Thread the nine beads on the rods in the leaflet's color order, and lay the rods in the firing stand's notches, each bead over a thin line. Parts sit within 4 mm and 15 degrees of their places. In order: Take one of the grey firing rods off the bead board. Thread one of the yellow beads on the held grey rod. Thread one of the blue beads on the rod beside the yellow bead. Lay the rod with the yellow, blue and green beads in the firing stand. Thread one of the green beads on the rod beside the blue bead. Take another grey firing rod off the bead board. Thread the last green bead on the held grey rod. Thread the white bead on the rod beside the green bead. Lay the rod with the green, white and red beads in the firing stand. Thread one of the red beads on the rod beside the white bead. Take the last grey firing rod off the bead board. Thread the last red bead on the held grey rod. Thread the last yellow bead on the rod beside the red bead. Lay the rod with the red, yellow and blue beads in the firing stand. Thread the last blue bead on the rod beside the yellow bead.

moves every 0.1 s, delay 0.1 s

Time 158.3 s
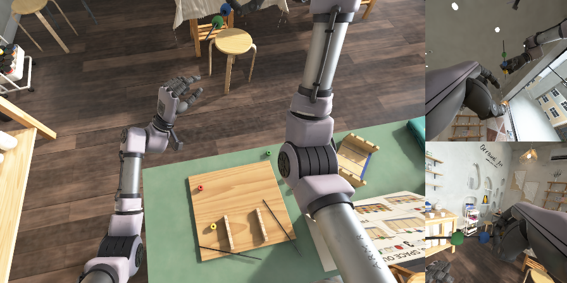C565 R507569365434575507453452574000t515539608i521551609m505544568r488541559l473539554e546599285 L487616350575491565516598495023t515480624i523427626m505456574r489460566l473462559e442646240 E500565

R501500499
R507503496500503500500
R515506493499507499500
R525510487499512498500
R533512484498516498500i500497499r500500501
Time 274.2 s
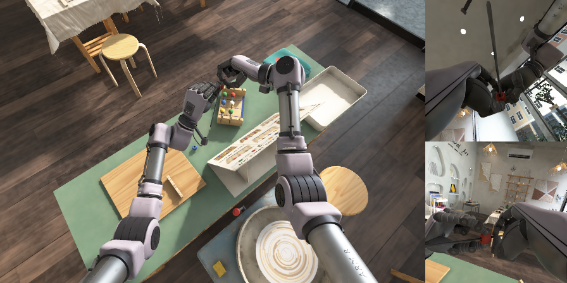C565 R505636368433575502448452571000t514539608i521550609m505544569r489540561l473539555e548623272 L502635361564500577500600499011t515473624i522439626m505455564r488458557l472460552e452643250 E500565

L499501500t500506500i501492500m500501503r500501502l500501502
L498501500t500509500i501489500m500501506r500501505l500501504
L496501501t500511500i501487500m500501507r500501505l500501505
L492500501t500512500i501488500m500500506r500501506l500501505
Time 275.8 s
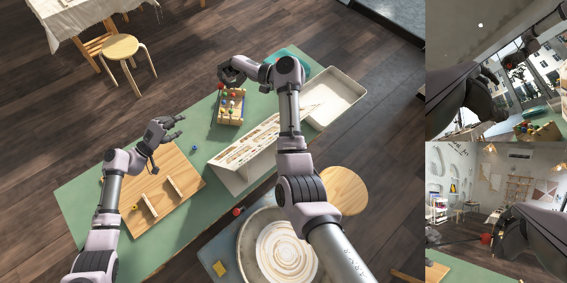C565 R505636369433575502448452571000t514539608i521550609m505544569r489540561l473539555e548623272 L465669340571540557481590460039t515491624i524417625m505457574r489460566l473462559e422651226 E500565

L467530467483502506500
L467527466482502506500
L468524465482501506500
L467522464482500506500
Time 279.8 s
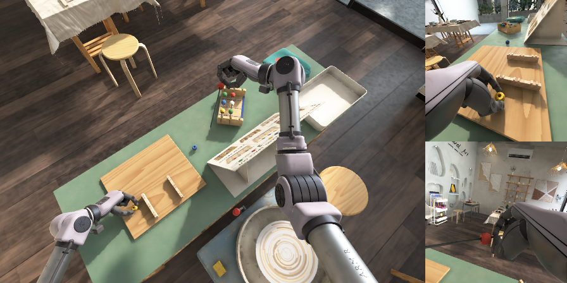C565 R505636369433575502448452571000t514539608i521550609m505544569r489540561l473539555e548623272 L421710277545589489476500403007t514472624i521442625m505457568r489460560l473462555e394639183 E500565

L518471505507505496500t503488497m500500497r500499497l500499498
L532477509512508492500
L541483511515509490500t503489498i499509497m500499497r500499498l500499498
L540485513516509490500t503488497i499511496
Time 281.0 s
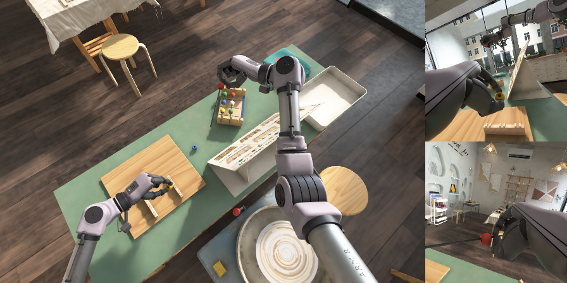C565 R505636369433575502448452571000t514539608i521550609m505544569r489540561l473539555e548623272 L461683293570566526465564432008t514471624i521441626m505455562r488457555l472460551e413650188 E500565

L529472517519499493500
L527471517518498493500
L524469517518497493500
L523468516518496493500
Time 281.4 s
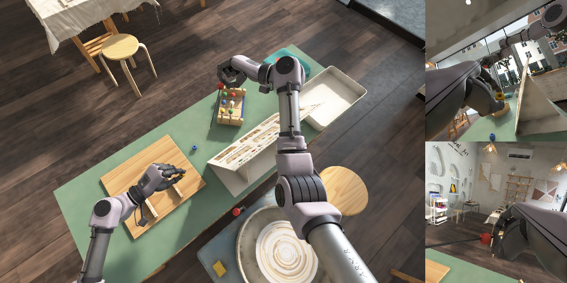C565 R505636368433575502448452571000t514539608i521550609m505544569r489540561l473539555e548623272 L473671301575549544473584452008t514471624i521441626m505455562r488457555l472460551e423654192 E500565

L522467515518494493500
L520467515517493493500
L518465515517493493500
L516463515517492493500
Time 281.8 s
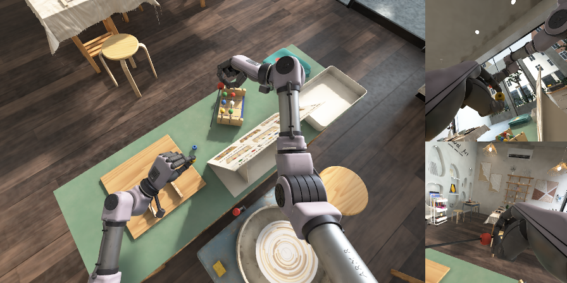C565 R505636368433575502448452571000t514539608i521550609m505544569r489540561l473539555e548623272 L482656308574529561485595473008t514471624i521441626m505455562r488457555l472460551e433656196 E500565

L514462514517491493500t504490497i499510496
L512464513515491493500t504491498i499509497
L509469511512492494500t503492498i499508497
L506478507508494495500t502494499i499505498m500501502r500501501l500500501
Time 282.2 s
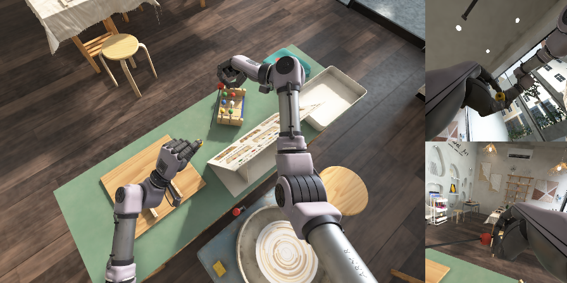C565 R505636369433575502448452571000t514539608i521550609m505544569r489540561l473539555e548623272 L487639315567506574497600495009t516472624i521441626m505455562r488457555l472460551e442657201 E500565

L503488503505496497500m500501503r500501502l500501502
Lm500501503r500501503
Lm500500502l500501502
hold
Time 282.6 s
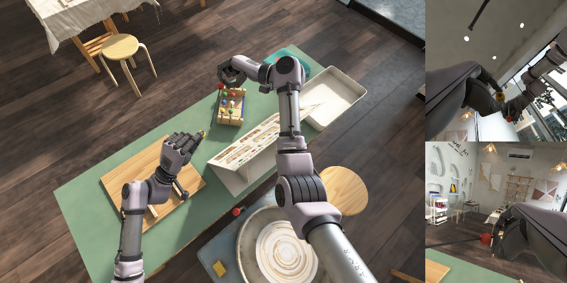C565 R505636368433575502448452571000t514539608i521550609m505544569r489540561l473539555e548623272 L488635316563499577500600501009t516472625i521441625m505456565r488458557l472461552e444657202 E500565

L501500501
L510500503498502501500
L518500505496503501500
L517499509496502500500
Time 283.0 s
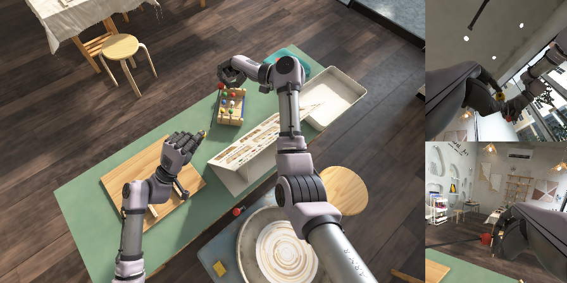C565 R505636368433575502448452571000t514539608i521550609m505544569r489540561l473539555e548623272 L491635317565501576499600499009t516472625i522441625m505456566r488458559l473461553e449656203 E500565

L510499512
L504500514
L503500514
L503500513
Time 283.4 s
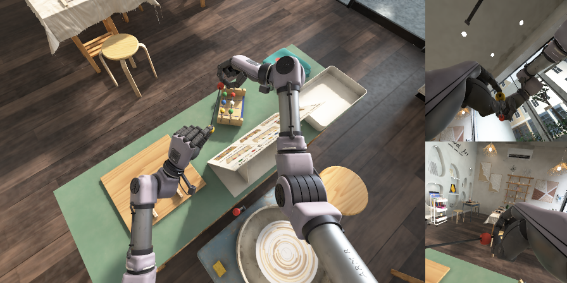C565 R505636369433575502448452571000t514539608i521550609m505544569r489540561l473539555e548623272 L495635322566503575500600496009t516472625i522441625m505456566r488458559l473461553e452656208 E500565

L503500512
L501500507
hold
L500500500t500493498m500500501r500501501
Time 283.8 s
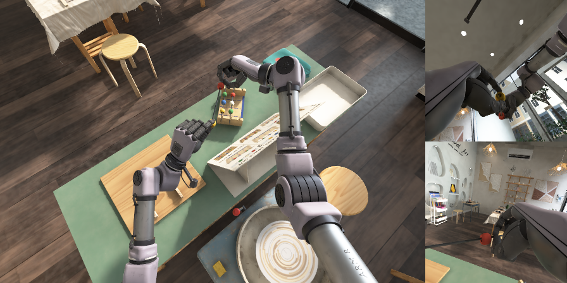C565 R505636369433575502448452571000t514539608i521550609m505544569r489540561l473539555e548623272 L496635326566503575500600496009t516472625i522441625m505456566r488458559l473461553e452656211 E500565

hold
L500500502t500492498i499507498
L502501511502500500500t501489498i499510497m500500499r500500499l500500499
L504501521505500500500t502489497i499511496m500500497r500499498l500499499
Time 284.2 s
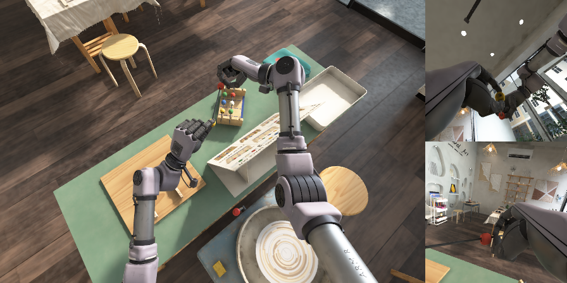C565 R505636368433575502448452571000t514539608i521550609m505544569r489540561l473539555e548623272 L496635327566503575500600496008t515472624i522441626m505456567r488459559l473461553e452656213 E500565

L506500529507500499500l500499498
L506500531507500498500r500499498
L506501532506500499500m500499499r500499498
L507501532506500499500
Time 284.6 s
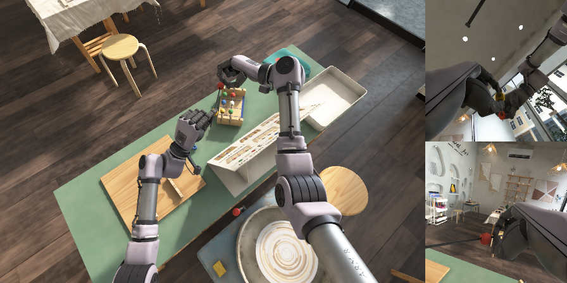C565 R505636368433575502448452571000t514539608i521550609m505544569r489540561l473539555e548623272 L498635337566495575501600505008t514471624i521441625m505456564r488458557l472460552e451653225 E500565

L506501528506500499500
L505501522505500499500
L502500512
L500500504
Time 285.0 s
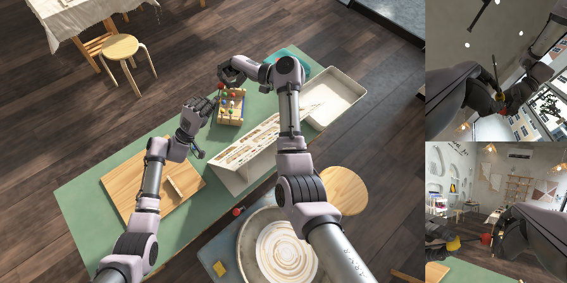C565 R505636369433575502448452571000t514539608i521550609m505544569r489540561l473539555e548623272 L501635349565488575503599514008t514471624i521442625m505455563r488457556l472460551e450647242 E500565

L500501500
hold
Rt503503499i500497498r500500501
Rt501501499i500499499r500500501
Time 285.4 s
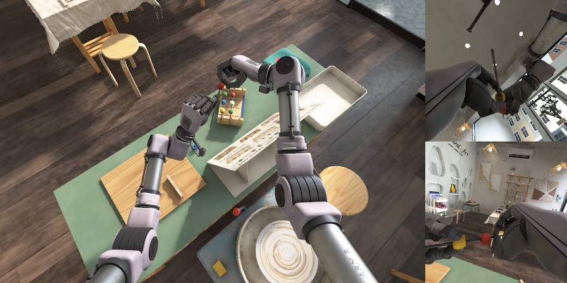C565 R505636369433575502448452571000t514539608i521550609m505544569r489540561l473539555e548623272 L501635350565488575503599514008t514471624i521442625m505455563r488457556l472460551e450646244 E500565

Rt500499500i500501500r500500499
Rr500500499
Rt500499500i500501500
Rt500499500i500501500
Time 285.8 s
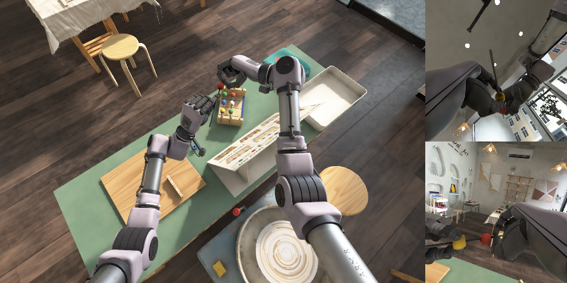C565 R505636369433575502448452571000t514538608i521551610m505544569r489540561l473539555e548623272 L501635350565488575503599514008t514472624i521442625m505455563r488457556l472460551e450646244 E500565

Rt500496500i500503500 Lt504489498m500500499
Rt501493500i501509500m500500501r500500502l500500501
Rt501494500m500500503r500500503l500499503
Rt501497500m500500504r500500504
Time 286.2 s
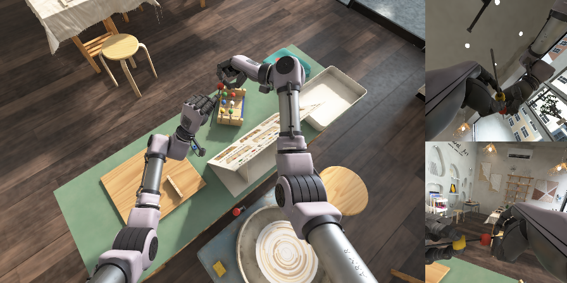C565 R505636368433575502448452571002t514533608i522557609m505544570r489540562l473539556e548623272 L501635350565488575503599514009t516472625i521442625m505455563r488457556l472460551e450646244 E500565

Rr500500503l500499503
Rm500500502r500500502
Lt501488497
Rr500500501
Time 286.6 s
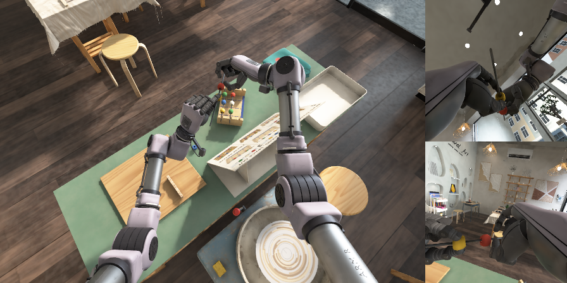C565 R505636368433575502448452571006t515532608i522561610m505544574r489540565l473538559e548623272 L501635350565488575503599514009t516472625i521442625m505455562r488457556l472460551e450646244 E500565

R501499500
R504495499
R507491497
R507491491
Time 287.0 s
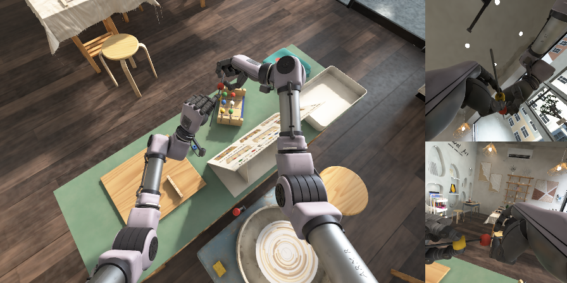C565 R506635368433575502448452571006t515532608i522561610m505544574r489540566l473538559e549623272 L501635350565488575503599514009t515472625i521442625m505455562r488457556l472460551e450646244 E500565

R504493484
R499497477
R494500476
R492505483
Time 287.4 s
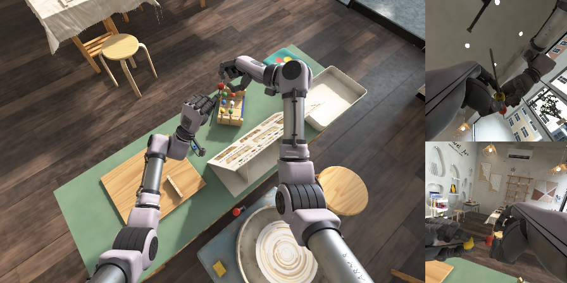C565 R507632361434575502449452571006t515532608i522561610m505544574r489540566l473538559e548631265 L501635350566488575503599514009t515472625i521442625m505455562r488457556l472460551e450646244 E500565

R490507491
R491509498
R493508501
R496505501
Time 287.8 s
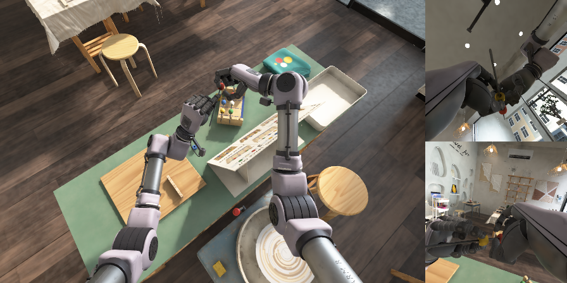C565 R503635357433575502448452571006t515532608i522561610m505544574r489540566l473538559e545633263 L501635350565488575503599514009t515472625i521442625m505455562r488457556l472460551e450646244 E500565

hold
hold
hold
R500501500
R500502500
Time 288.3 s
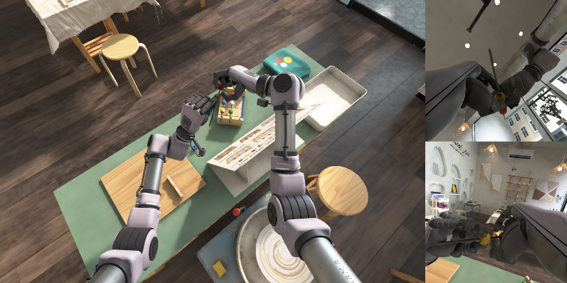C565 R503636358433575502448452571006t515532608i522561610m505544574r489540566l473538559e545633263 L501635350565488575503599514009t515472625i521442625m505455562r488457556l472460551e450646244 E500565

hold
hold
hold
Rt501503500i500497500
Rt500505500i499495500
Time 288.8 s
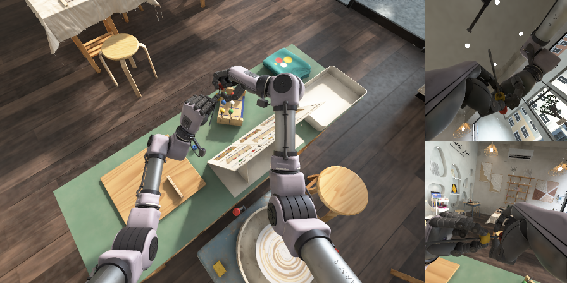C565 R503637358433575502448452571005t515532608i522560610m505544574r489540566l473538559e545633263 L501635350565488575503599514009t515472625i521442625m505455562r488457556l472460551e450646244 E500565

hold
Rt500503500i500495500
Rt500502500i499495500
Rt500503500i499495500
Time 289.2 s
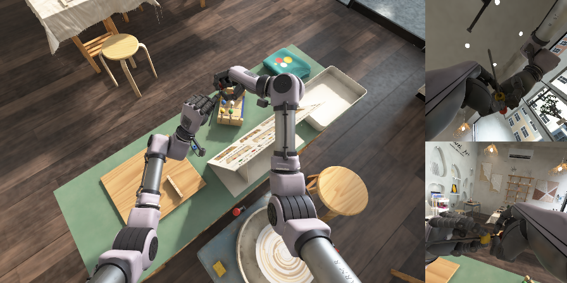C565 R503637358433575502448452571000t515536608i522555610m505544574r489540566l473538559e545633263 L501635350565488575503599514009t515472625i521442625m505455562r488457556l472460551e450646244 E500565

Rt500503500i499496500 Lt503488497i499510497
Rt500504500
Rt501501499i500498498
Rt501503498i500496497m500500498r500500498l500500498
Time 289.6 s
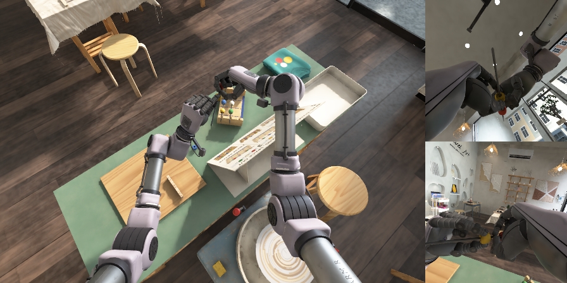C565 R503637358433575502448452571000t515539609i521551610m505544574r489540566l473538559e545633263 L501635350565488575503599514009t515472624i521441626m505455562r488457556l472460551e450646244 E500565

Rm500500497r500500497
Rt501504498i500495497m500500497l500500497
Rm500500497r500500497
Ri500495498l500501498
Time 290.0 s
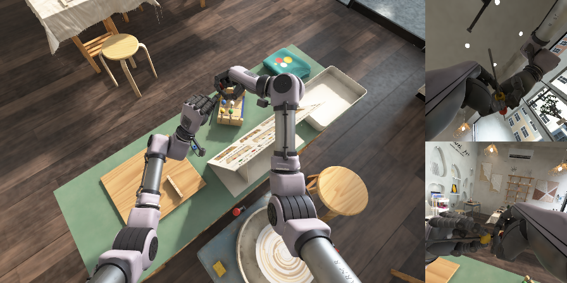C565 R503637358433575502448452571000t515539608i521551609m505544571r489540563l473538556e545633263 L501635350565488575503599514009t515471624i521441626m505455562r488457556l472460551e450646244 E500565

Rm500500498
hold
hold
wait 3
R499500500
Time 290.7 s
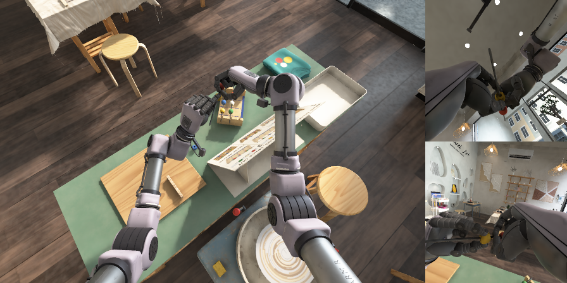C565 R503637358433575502448452571000t515538608i521550610m505544569r489540561l473539555e545633263 L501635350565488575503599514009t515472624i521441626m505455562r488457556l472460551e450646244 E500565

Rm500500501
hold
hold
R500499500502500500500 Lt501494498i499505498
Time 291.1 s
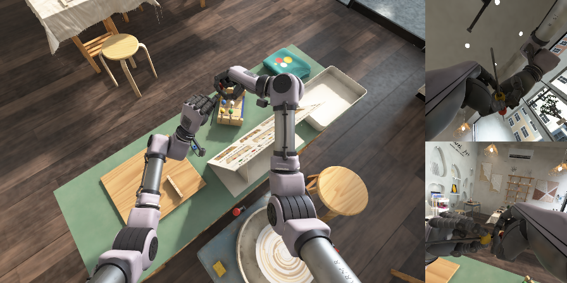C565 R502637358433575502448452571000t515538608i521550610m505544569r489540561l473539555e545633263 L501635350565488575503599514009t515472624i521441626m505455562r488457556l472460551e450646244 E500565

R500499499503500499500 L499500500t501500500i500501500
R500499499503500499500 Lt500501500i500499500
R500500500 Lt500501500
L500501500t500501500i500499500
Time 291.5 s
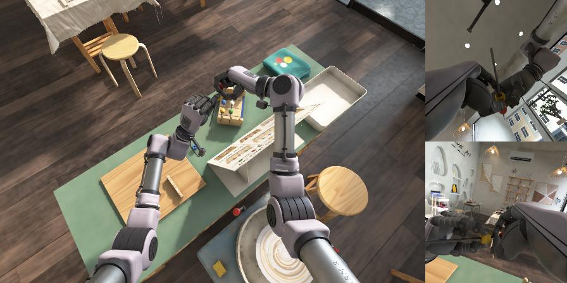C565 R502636357434575505448450569000t515538608i521550610m505544570r489540561l473539555e545633262 L500635350565488575503599514011t515473625i522440626m505455562r488457556l472460551e450646244 E500565

Lt500501500i500499500
L499501500t500505500i500495500m500500501
L498501501t500507500i501490500m500501505r500502504l500501504
L496501501t500509500i501488500m500501506r500503506l501502505
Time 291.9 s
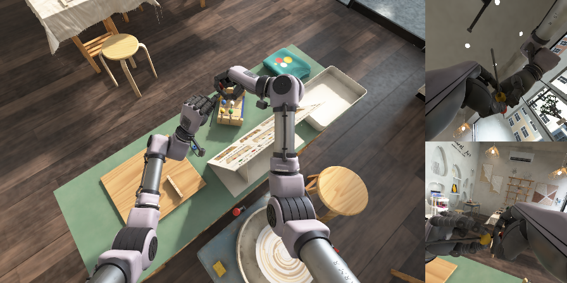C565 R503636358434575505448450569000t515538608i521550610m505544570r489540561l473539555e545633262 L500635350565488575503599514017t515477625i522435626m505455564r488457556l472460552e450646244 E500565

L492501502t500510500i501488500m500500506r500502507l501502506
L481502502499501501500t500511500i501489500m500500506r500501506l500501504
L470503503497502502500t500511500i501490500m500501505r500500504l500500503
L466507505492503504500t500506500m500501504r500500503l500500502
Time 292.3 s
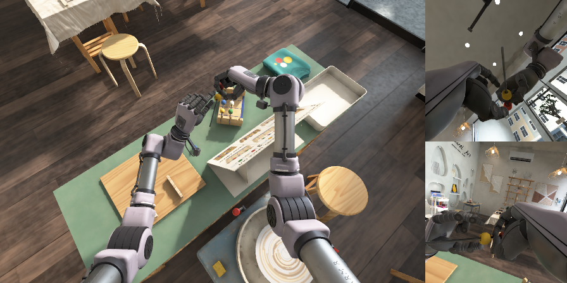C565 R503636358434575505448450569000t515538608i521550610m505544570r489540561l473539555e545633262 L493636351567490574502599512036t515490625i523420626m505456572r489460565l473462558e444647244 E500565

L469512507487505507500t500502500
L472513508484504508500t500499500
L471513510482502508500m500500501
L469511510481500506500
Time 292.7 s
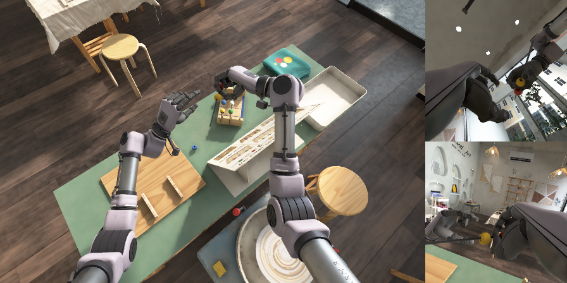C565 R502636358434575505448450569000t515538608i521550610m505544570r489540561l473539555e545633262 L480642354571513570491599490040t515491625i524417626m505457574r489460566l473462559e435647241 E500565

L468509510481498505500
L466507510481496505500
L466507509481495505500
L469507508481494504500
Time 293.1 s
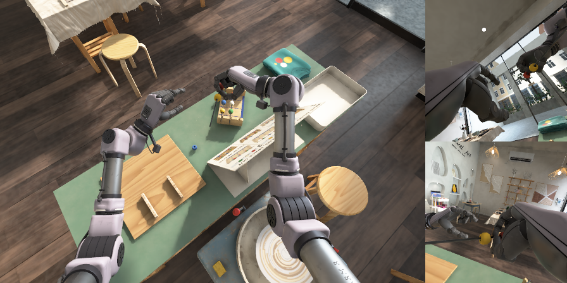C565 R503636358434575505448450569000t515538608i521550610m505544570r489540561l473539555e545633262 L468646357567534566486593466039t515491625i524417626m505457574r489460566l473462559e429648239 E500565

L475509506482494503500
L482513504481495502500
L490519502481496502500
L499525500481498503500
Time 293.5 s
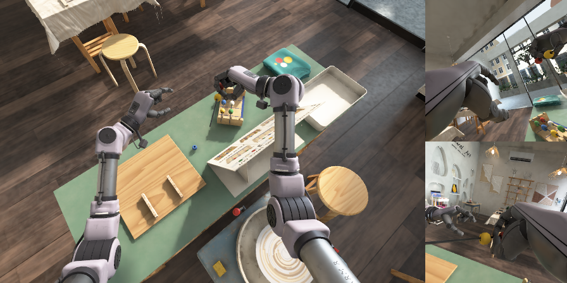C565 R502636358434575505448450569000t515538608i521550610m505544570r489540561l473539555e545633262 L457653359561556557485578439039t515491625i524417626m505457574r489460566l473462559e428648238 E500565

L505529497480499504500
L509531495480499504500
L512532493480500504500
L514532491481501504500
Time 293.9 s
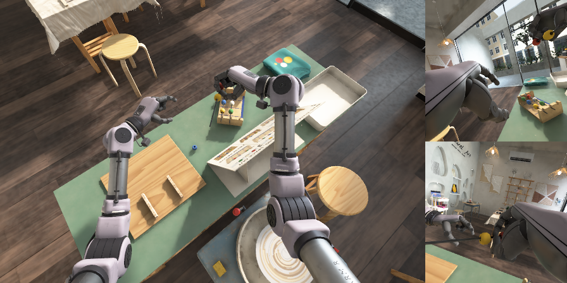C565 R503636358434575505448450569000t515538608i521550610m505544570r489540561l473539555e545633262 L460666357557572539483557420039t515491625i524417626m505457574r489460566l473462559e435649239 E500565

R500500500 L516532489480501505500
L518532486480501505500
L518530485481501505500
L518531483481502505500
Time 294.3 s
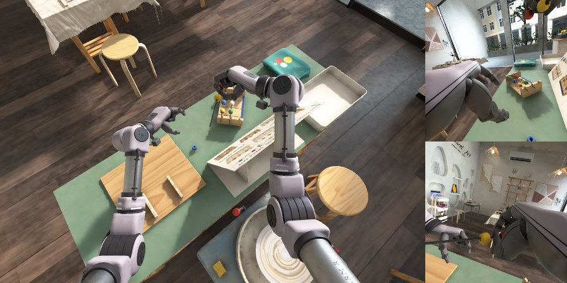C565 R503636358434575505448450569000t515538608i521550610m505544570r489540561l473539555e545633262 L466678351553582519479534408039t515491625i524417626m505457574r489460566l473462559e442648240 E500565

L518532482481502505500
L517536482482501505500
L515539483483500505500
L509535489489500504500
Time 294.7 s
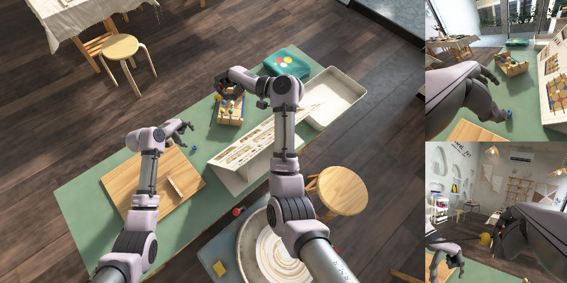C565 R503636357434575505448450569000t515538608i521550610m505544570r489540561l473539555e545633262 L474695342547588492476504403039t515491625i524417626m505457574r489460566l473462559e451647243 E500565

L503529494
L500516498
hold
L500500501
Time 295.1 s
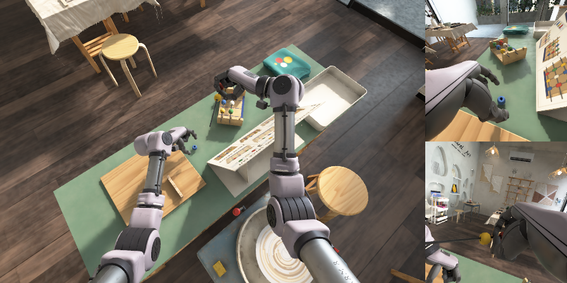C565 R502636357434575505448450569000t515538608i521550610m505544570r489540561l473539555e545633262 L475703340546588489476500403039t515491625i524417626m505457574r489460566l473462559e452646243 E500565

hold
L500501500t500501500
L502509503t500498500i500503500
L505520506t499494500i499507500
L504524506t500490500i499510500
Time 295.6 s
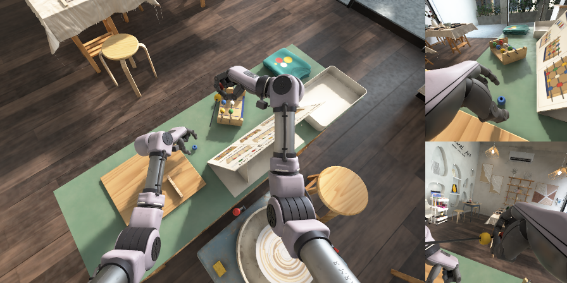C565 R503636357434575505448450569000t515538608i521550610m505544570r489540561l473539555e545633262 L475706341546588489476500403038t515491625i524418626m505457574r489460566l473462559e452645246 E500565

L501522503500500501500t500490500i499511500
L500514500t500491500i499511500
L500506500t500491500i499511500
Lt500490499i499511499
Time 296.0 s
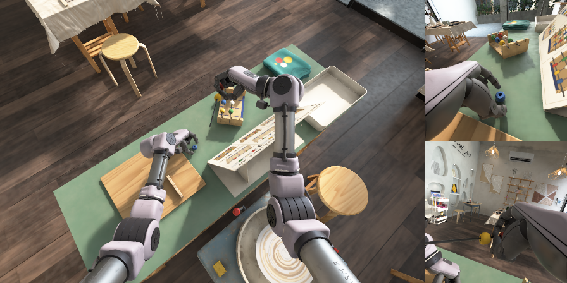C565 R503636358434575505448450569000t515538608i521550610m505544570r489540561l473539555e545633262 L476713342545589489476500403020t515479625i522432626m505457574r489460566l473462559e452643249 E500565

Lt500489499
L500500500t500489500i500506500
Lt500499500i499505499m500500499
Lt500496498i499510496m500500497r500500498l500500498
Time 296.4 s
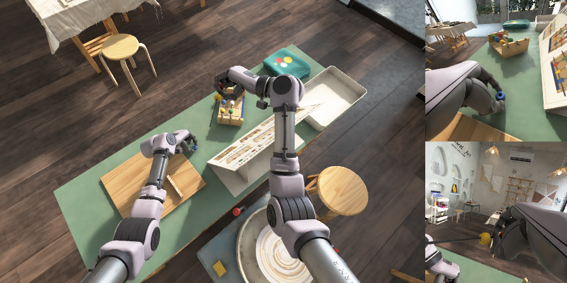C565 R502636357434575505448450569000t515538608i521550610m505544570r489540561l473539555e545633262 L476713342545589489476500403008t515470625i522439627m505457574r489460566l473462559e452643249 E500565

Lt501493496i499514494r500500497
Lt501490497i499510496m500500497l500500497
Lt502487497i499510497m500500497r500500497
Li499509497m500500497r500500497l500500498
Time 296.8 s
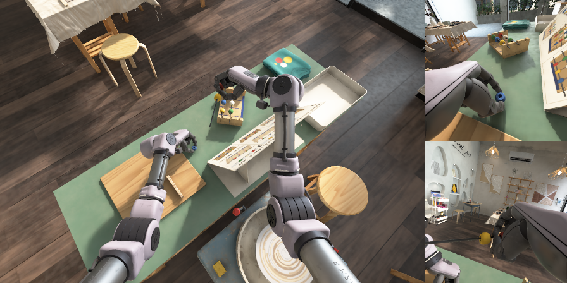C565 R503636358434575505448450569000t515538608i521550610m505544570r489540561l473539555e545633262 L476713342545589489476500403008t514473624i521443625m505457571r489460563l473462557e452643249 E500565

Li499510497m500500497l500500498
L500499500i499511496m500500497r500500497l500500498
L500489501
L499475502501500499500i499512496m500500497r500499497l500499498
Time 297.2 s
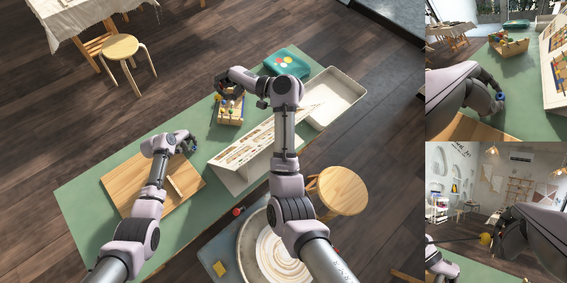C565 R503636358434575505448450569000t515538608i521550610m505544570r489540561l473539555e545633262 L476713342545589489476500403007t514471624i521441626m505456567r489460560l473462554e452643249 E500565

L493467504507499498500
L484467506513498496500
L479473505517498495500t503489498m500499498r500499498l500499498
L477476506518498495500
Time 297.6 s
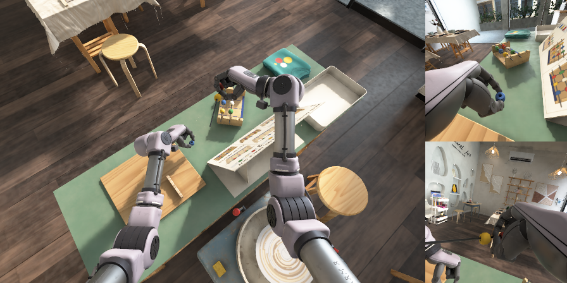C565 R503636357434575504448450569000t515538608i521550610m505544570r489540561l473539555e545633262 L472700345548588501478513403007t514472624i521442626m505456565r488459557l473461553e448648241 E500565

L479479505519497496500
L481478503519497496500
L486478498519499496500
L489476496519500496500
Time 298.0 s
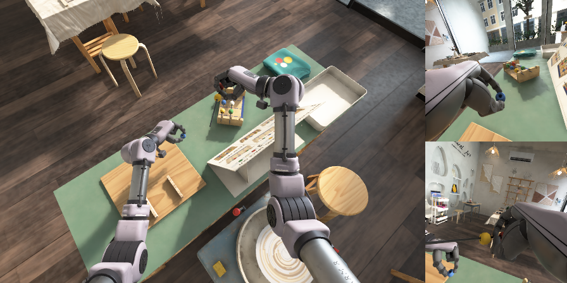C565 R503636358434575504448450569000t515538608i521550610m505544570r489540561l473539555e545633262 L465692347552583522482536409008t514472624i521442626m505455563r488458556l472461551e443651235 E500565

L494475493519500496500t503488497i499511496r500499500l500499500
L499474490519501496500
L505474486519502496500
L510473484519503496500
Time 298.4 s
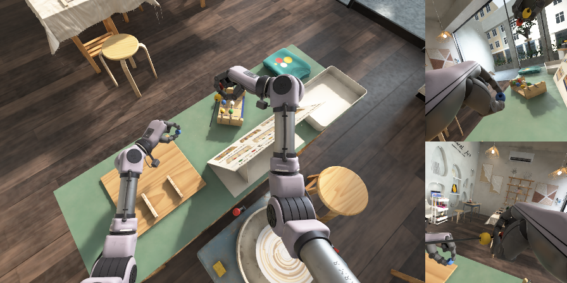C565 R503636358434575504448450569000t515538608i521550610m505544570r489540561l473539555e545633262 L462681345555571543483560422008t514472624i521442626m505455563r488457556l472460551e437653226 E500565

L516473481519504496500
L519473479518504496500
L522472478518504495500
L525471477518504495500
